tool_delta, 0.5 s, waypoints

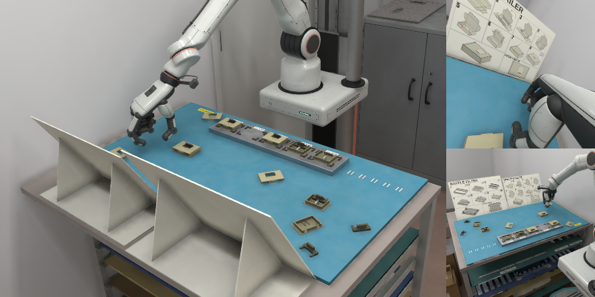R -278 849 1554, -1 100 -2, -91 -1 -41, 33, tips 22 29 160, 22 104 161, 9 62 105, -14 58 94, -30 56 84. Base. Camera 904, -4 50 87, 100 7 0

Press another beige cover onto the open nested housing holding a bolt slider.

R436611515499499464499t499500500i500500500m500500499r500500500l501500500 B500500500
